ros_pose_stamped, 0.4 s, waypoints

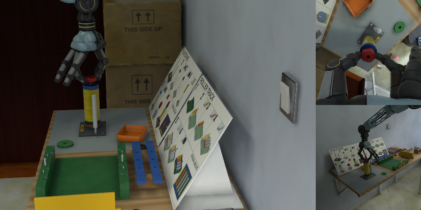R 409 755 206, 1 1 -100, -54 -84 -1, 36, tips 0 -31 175, 30 118 163, 0 28 177, -30 118 162. Camera 1218 -962 723, -29 90 -32, 95 30 -1
pose: {position: {x: 0.4095, y: 0.7549, z: 0.2055}, orientation: {x: -0.960, y: 0.280, z: -0.002, w: 0.004}}
gripper: {position: 0.0361}
thumb: {thumb_x: 0.0000, thumb_y: -0.0312, thumb_z: 0.1751}
index: {index_x: 0.0303, index_y: 0.1179, index_z: 0.1629}
middle: {middle_x: 0.0000, middle_y: 0.0283, middle_z: 0.1773}
ring: {ring_x: -0.0303, ring_y: 0.1181, ring_z: 0.1625}

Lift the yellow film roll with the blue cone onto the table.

pose: {position: {x: 0.4095, y: 0.7548, z: 0.2061}, orientation: {x: -0.999, y: -0.048, z: -0.003, w: 0.005}}
gripper: {position: 0.0216}
thumb: {thumb_x: 0.0000, thumb_y: -0.0114, thumb_z: 0.1684}
index: {index_x: 0.0303, index_y: 0.1054, index_z: 0.1716}
middle: {middle_x: 0.0000, middle_y: -0.0027, middle_z: 0.1648}
ring: {ring_x: -0.0303, ring_y: 0.1051, ring_z: 0.1711}
